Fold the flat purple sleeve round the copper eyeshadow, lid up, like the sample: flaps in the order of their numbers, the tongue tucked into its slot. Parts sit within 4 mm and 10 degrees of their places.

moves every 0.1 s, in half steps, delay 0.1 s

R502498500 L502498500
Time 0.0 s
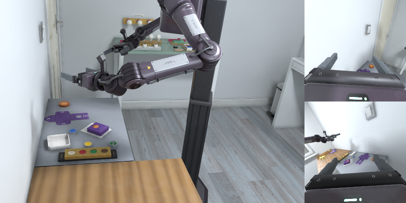C526 R457632668454507412416528546110e553579741 L435612531421507561562508578110e558581518

B499499504
B495495516
B490489531
B486484545
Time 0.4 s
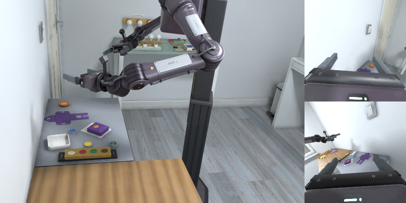C526 R456633666457507410415529544110e551579742 L438612528419507559559508580110e561581518

B483480556
L507496505 B481477564
R502500502 B480475568
B480475569
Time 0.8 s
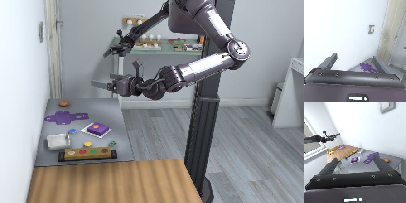C526 R460632656473507404408528528110e540579748 L467612517410507543544508589110e587581528

B481476567
B483478561
B485481551
B489486539
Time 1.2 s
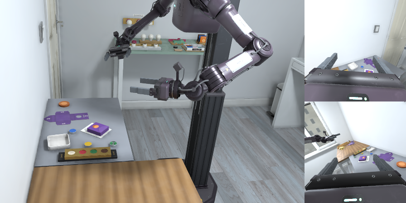C526 R464632646493507401405528509110e524579751 L498612511403507525525508596110e614581546

B493492525
hold
hold
hold
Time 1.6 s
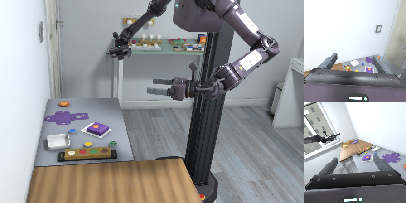C526 R466632643499507400404528503110e518579752 L508612511402507519519508598110e624581555

hold
hold
hold
hold
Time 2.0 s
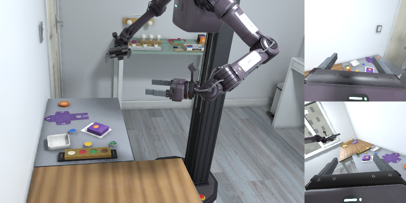C526 R465632643499507400404528503110e518579752 L508612510402507519520508598110e624581555

hold
hold
hold
hold
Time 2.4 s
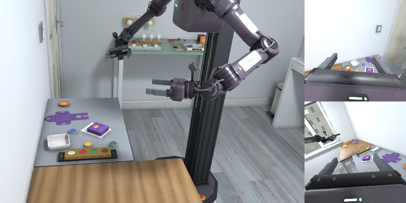C526 R465632643499507400404528503110e518579752 L508612510402507519519508598110e624581555

L504500503
Re500504502 L504504503e500508500
R502498502 L502510502e500514500
Re501508506 L500514502e498518500
R502496500e503510509 L502518500e498520500
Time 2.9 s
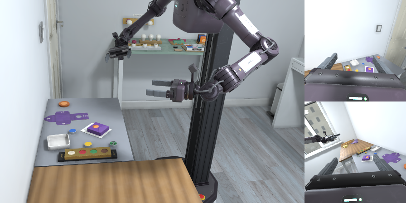C526 R465633643499507400404528503110e518580752 L508613511402507519519508598110e624583555

Re503512509 L502524500e500524500
Re502514511 L502526502e500528498
Re502516511 L502530502e500532500
Re502518512 L502534502e500536500
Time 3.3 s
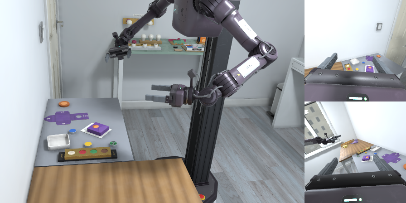C526 R465632643498507400404528504110e518582754 L508619511402507519519508598110e624588555

Re502518512 L502536500e500540500
R502498502e502518512 L502536500e500542500
Re502518512 L502538500e500542500
Re500518512 L502540502e500542500
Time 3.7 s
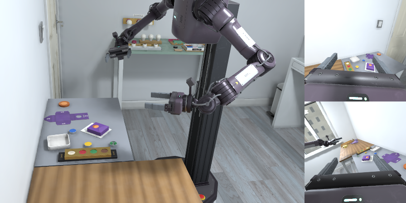C526 R465632643499507400404528503110e519586757 L508627510402507519519508598110e624596555

Re500518510 L502542502e500542500
Re500518510 L502542502e498542500
Re500516510 L502542500e498540500
Re498516510 L502542500e500538498
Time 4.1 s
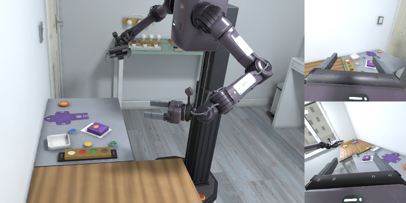C526 R465632643499507400404528503110e519590760 L508637511402507519520508598110e624606555

Re498516510 L502540502e500540498
Re499514508 L502536502e500542500
Re497512508 L502534500e500540502
R502500502e497510508 L502532500e500538500
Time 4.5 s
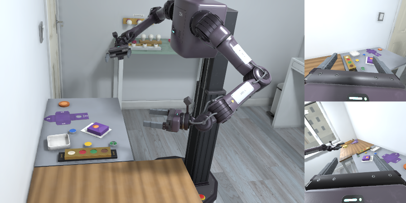C526 R465632643499507400404528503110e519593762 L508646511402507519520508598110e624615555

Re497510506 L502528500e500534500
Re497508504 L502524502e500528500
R502500500e497506504 L502520502e500522500
Re498504502 L502518500e500518500
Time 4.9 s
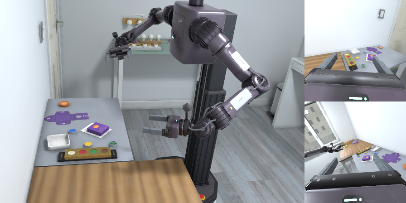C526 R465632643499507400404528503110e518594763 L508653511402507519520508598110e624622555

L502514500e498514500
L502508502e500508500
R502500502
hold
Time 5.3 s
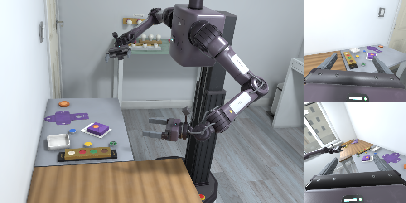C526 R465632643499507400404528503110e518595764 L508656511402507519519508598110e624625555

hold
L502500500
hold
R502500500500500500466 L500500502500500500470
R492506499506502501500 L486502514501496494500
R476514496512502502500 L467504527502492488500
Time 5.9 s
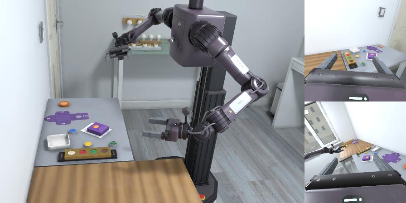C526 R465633643499508400404528504110e518595764 L507656511402508519519508598110e624625555

R460522496515504505500 L448506544502490486500
R451530492517504505500 L430510558503488484500
R447532490518504503500 L423512563503488484500
R447532490516504503500 L423510565503490484500e470536511
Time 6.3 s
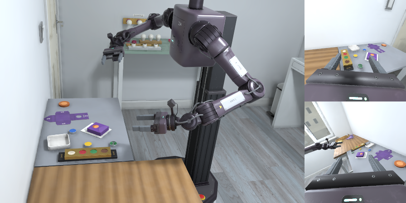C526 R456638641496519402404525509076e516603761 L494658521402519511512504599080e623629559

R447532490515504505500 L425512563503490484500
R447534488517504505500 L425512563503488484500
R447534488518504503500 L425514563503488484500
R447534488516504503500 L423514561503490484500
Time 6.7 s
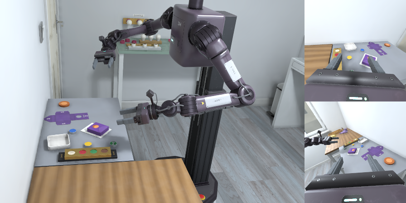C526 R443646638492531405403521515076e508612754 L477661535405530503504501600080e615637560

R447534488516504503500 L423514561503490484500e430546509
R447534488518504503500 L423516561503488484500e422548518
R447534488517504505500 L423516561503488484500e418544521
R450536486515504505500 L424516559503490484500e413532510
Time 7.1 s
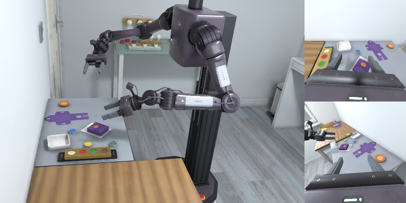C526 R431654635489542410403517520076e499617746 L459665549409541496495499600080e600647562

R452536486516504503500 L423516561503490484500e412518482
R452536484518504503500 L423518561503490484500e405506459
R450538482517506505500 L424520557503490484500e395496457
R452538482517506505500 L424522557503488484500e386488466
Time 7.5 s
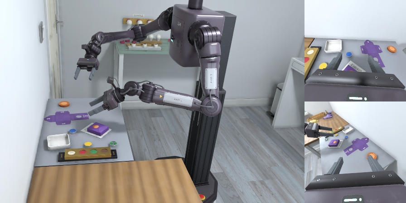C526 R419662632485553416404512524076e491619736 L441669562415552490487498599080e580652559

R454540483515504505500 L424524557502488486500e383486485
R454540483515504505500 L422524554502490486500e386492516
R456542481518504503500 L422526554503490484500e388492543
R461542478518504503500 L423528552503490484500e392484556
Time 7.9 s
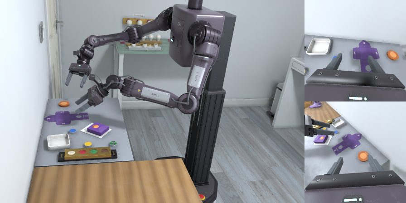C526 R410671628482561423404507528076e484619725 L425674573422560484479499598080e555649557

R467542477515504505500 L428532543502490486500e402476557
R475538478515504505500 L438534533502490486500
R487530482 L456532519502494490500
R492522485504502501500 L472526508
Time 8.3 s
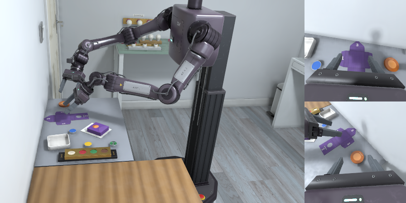C526 R401681623478570432405500531076e478618713 L407682583432570479471500596080e534645568

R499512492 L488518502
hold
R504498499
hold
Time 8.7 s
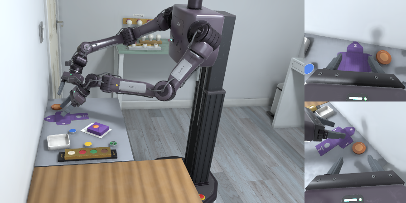C526 R400683621478571433405500532076e477618709 L405686583432571479470500596080e529642571

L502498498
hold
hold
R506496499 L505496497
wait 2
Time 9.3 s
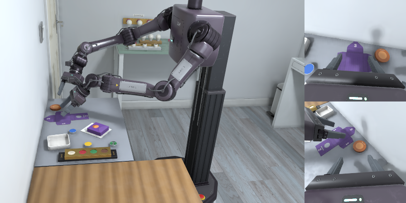C526 R400684621478571433405500532076e477618709 L405685583432571479471500596080e530643571

hold
R487504480500510500493 L479506493
R474512461500520500500 L456516485
R469516453500522500500 L450526482
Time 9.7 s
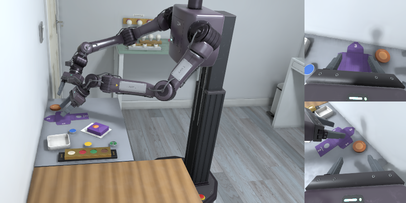C526 R399684620476571433406500534076e477619708 L403686583432570479471501596080e528642572

R469518455500522502500 L460530483
R472520457502518502500 L477526490
R480524462502512502500 L492518497
R486520473500506502500 L502508500
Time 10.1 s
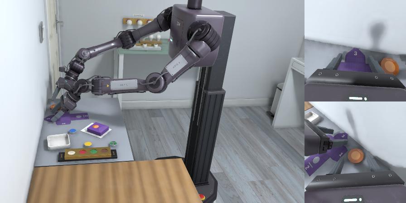C526 R392689610466571438412500548069e476620695 L393693579433571479470500596080e519635576

R492516485 L504504499500498500500
R499508494
hold
hold
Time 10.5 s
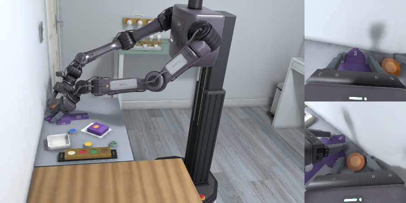C526 R389693605464570439414500550069e475618685 L393693580432570479470500595080e518634577

R504498503500500500485 L504504499500500498484
hold
hold
R504496499
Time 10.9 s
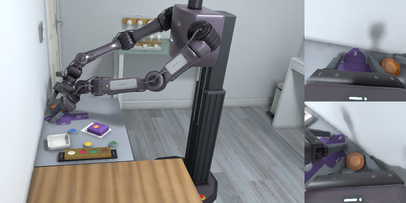C526 R389693606464571439414500551063e475618685 L393693580432571479470500596080e518634577

hold
L505504497
R504496501500500500497
L507504497500500500496
hold
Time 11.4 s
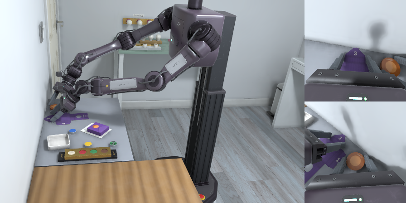C526 R389693606464571439414500551056e475618685 L393693580432570479470500596067e518634577

hold
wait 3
R506498503
hold
hold
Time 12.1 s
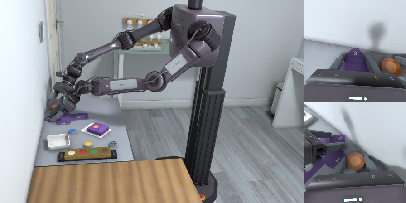C526 R389693606464571439414500550056e475618685 L393693580432570479471500596067e518634577

hold
R509476506500490500500 L519502505
R518454513500478500500 L538502514
R532438527500472500500 L557502523500502498500e546540491
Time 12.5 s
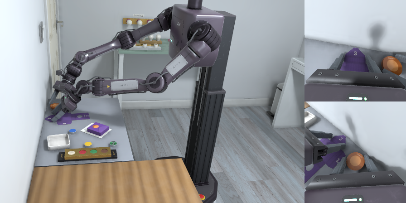C526 R390690607467571437411500546056e475618687 L395693581432570479471500596067e519635576

R550436540500470500500 L572502530e558544489
R565452547500472500500 L580502533500502498500e561538483
R580474545500472500500 L580502531500504498500e560530481
R589490539500472498500 L578502529500504500500e558526481
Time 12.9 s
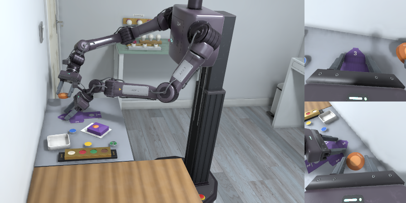C526 R401679615481571432403499526056e474616703 L410693587432570481473500596067e532645572

R592496531500472498500 L579502527500504500500
R595500525500470500500 L579502525
R596502523500470500500e522510542 L581502523500502498500
R596504519498472498500 L581502523500504498500
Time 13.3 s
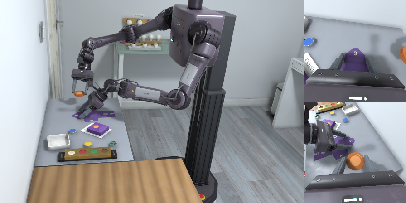C526 R421678622496571430400499505056e479617718 L427693593431570482475500597067e546650566

R596504517498472498500 L579502523500504498500
R597504513500472500500 L580502521500502498500
R596506509500472500500 L582502519500502498500e531490458
R587508504500472500500 L582502517500504498500
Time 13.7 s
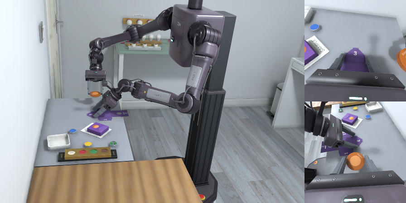C526 R442679626511571430401500484056e484618727 L444693598430570484477500597067e556650559

R574508496500474500500 L579502515
R553510486500478500500 L563502512500502498500
R535510481500482498500 L541504509
R516504488 L522504503
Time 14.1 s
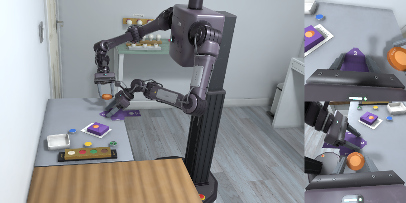C526 R456681624524571433406499466056e485619729 L459693601430570486480500598067e561648551

hold
R502498500
hold
hold
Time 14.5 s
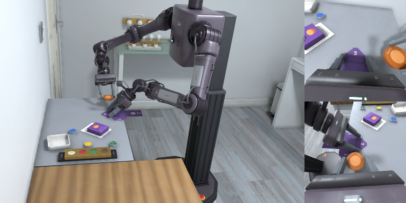C526 R457682623526570434407500464056e484619727 L460693601431570485480500598067e561647550

hold
R500500498
R498500498
hold
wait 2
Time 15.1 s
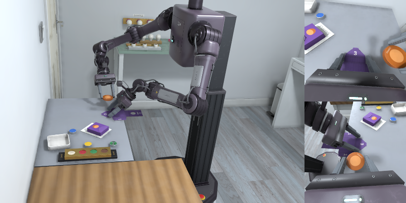C526 R457682623526570434407500464056e484619726 L460693601431570485480500598067e561647550

L502502500500500500510
L502502500500500500509
hold
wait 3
L510498504
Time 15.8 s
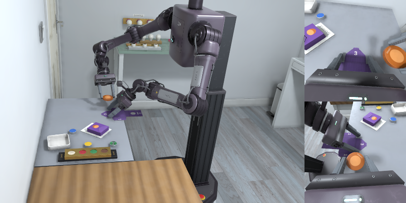C526 R457682623526570434407500464056e484619726 L460693601430570485480500598076e561647550

L521488505
R509498493500494502500 L537478508
R522494479500484502500 L555476511e484480471
R534494463500478500500 L567486513500500500534e471474469
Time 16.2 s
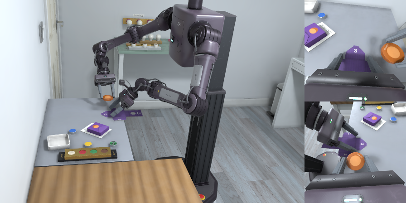C526 R457682623527570434407500462056e484619726 L464691602431571486480500598076e561646548

R545498448502478500500 L569496513e463476478
R552506441502478500500 L569508513e475490494
R554514442500476500500 L567520513
R546524451500476500500 L549532510
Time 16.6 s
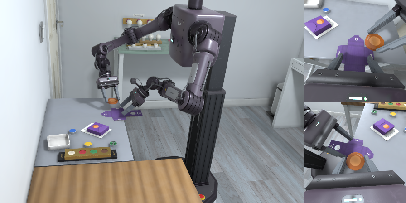C526 R466682612537571440415500447056e480620715 L479690605431571486480500598076e555641543

R537534461500478500500 L519542505
R522538475500484500500e488496449 L492540499
R510536487500492500500e493494470 L473526494
R503526496 L474512496
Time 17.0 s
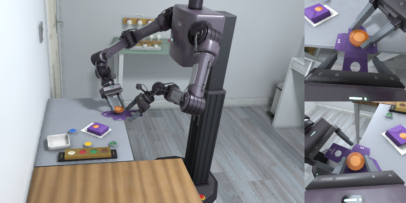C526 R474689603547571447425501434056e477621702 L484698606430570486480500598110e557643544

R504514501 L490502500
R504504501 L502488502
L504470503
L502458500
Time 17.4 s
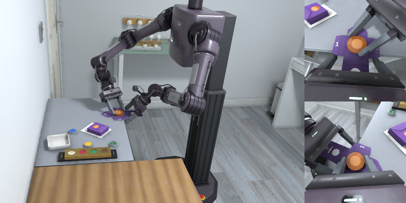C526 R474693603547571447425500434056e477621701 L481699605431571486480500598110e557642543

L500454500
L498464500
L490480500
L490492498
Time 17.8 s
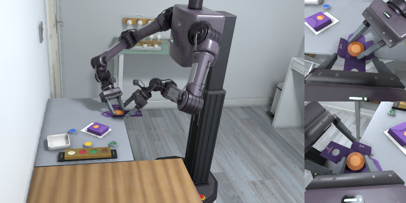C526 R474693602547571447425500434056e477621701 L480691605431571486480500598110e554641543

L496498499
hold
hold
hold
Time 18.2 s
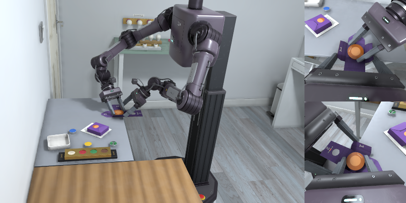C526 R474693602547571447425500434056e477621701 L479690605431571486480500598110e554641542

hold
L501498504
hold
L503500505
hold
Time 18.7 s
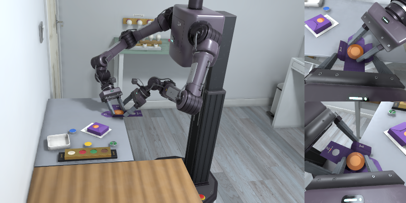C526 R474693602547571447425500434056e477621701 L479690605431571486480500598110e553641543

hold
L502498502
R504502503500500500507 L500500502
R504500503 L496502499
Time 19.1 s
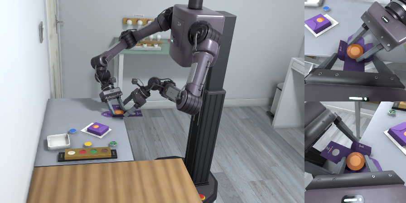C526 R474693602547571447425500434056e477621701 L479690605431571486480500598110e553641543

R504498503500500500511 L496502499
hold
hold
hold
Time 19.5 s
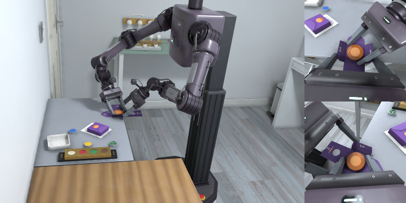C526 R474693603547570447425500433067e477621701 L478691605431571486480500598110e554641543

R502484502 L502498502
R502460502 L498498500
R487446506 L490498498
R463448514e478460500 L484498497
